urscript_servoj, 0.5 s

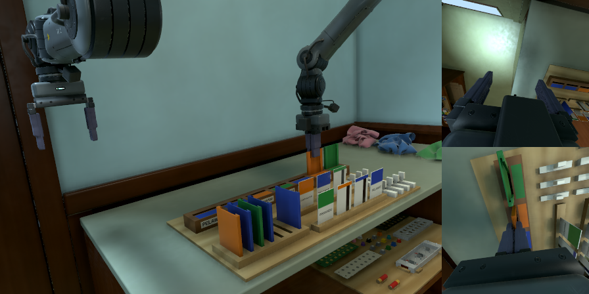R joints 47 47 -90 65 -49 -12 13, 427 -399 106, 0 0 -100, -100 0 0, 7. L joints 16 1 3 83 2 -100 -5, 526 277 259, 0 0 -100, 0 -100 0, 94. Torso joints 692. Base. Camera -225 380 349, 82 -54 -20, -56 -82 -9
servoj([0.8255, 0.8137, -1.5777, 1.1267, -0.8472, -0.2114, 0.2349]) # right
rq_move(236) # right
servoj([0.2847, 0.0213, 0.0471, 1.4538, 0.0435, -1.7393, -0.0941]) # left
rq_move(0) # left
set_torso([0.692])
set_base([0.000, 0.000, 0.0000])

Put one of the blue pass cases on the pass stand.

servoj([0.8573, 0.8769, -1.5595, 1.2455, -0.9044, -0.2439, 0.2633]) # right
rq_move(215) # right
set_base([0.000, 0.000, -0.0002])
